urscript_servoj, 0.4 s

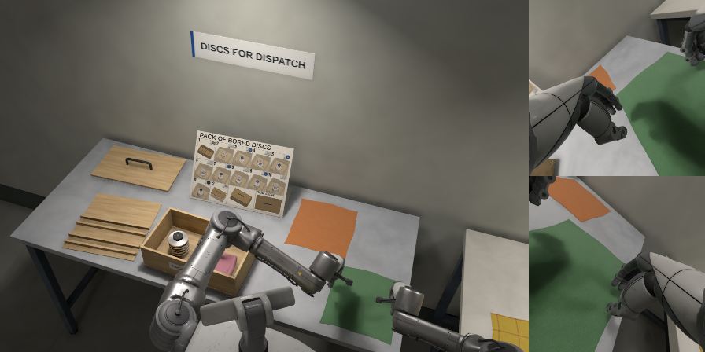R joints 58 80 -90 122 28 -46 83, 594 -339 39, 0 0 -100, 100 6 0, 34, tips 14 26 134, 25 76 135, 7 76 135, -11 75 132. L joints 84 22 -91 106 42 -79 104, 599 -118 86, 0 1 -100, -99 12 0, 33, tips 15 -26 134, 25 -75 135, 6 -76 135, -11 -76 132. Torso joints 690. Base. Camera -464 -180 1539, 70 22 -68, 32 -95 2
servoj([1.0209, 1.3972, -1.5655, 2.1234, 0.4807, -0.7953, 1.4566]) # right
rq_move(172) # right
set_thumb([0.014, 0.026, 0.134]) # right
set_index([0.025, 0.076, 0.135]) # right
set_middle([0.007, 0.076, 0.135]) # right
set_ring([-0.011, 0.075, 0.132]) # right
servoj([1.4605, 0.3883, -1.5946, 1.8495, 0.7406, -1.3857, 1.8132]) # left
rq_move(173) # left
set_thumb([0.015, -0.026, 0.134]) # left
set_index([0.025, -0.075, 0.135]) # left
set_middle([0.006, -0.076, 0.135]) # left
set_ring([-0.011, -0.076, 0.132]) # left
set_torso([0.690])
set_base([0.000, 0.000, 0.0000])

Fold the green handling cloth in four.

servoj([0.9998, 1.3849, -1.5643, 2.1051, 0.4579, -0.7879, 1.4709]) # right
set_thumb([0.015, 0.025, 0.134]) # right
set_index([0.025, 0.075, 0.135]) # right
set_middle([0.007, 0.075, 0.135]) # right
servoj([1.3883, 0.3023, -1.6534, 1.7382, 0.6628, -1.3632, 1.8664]) # left
set_thumb([0.014, -0.027, 0.134]) # left
set_base([0.000, 0.000, -0.0002])
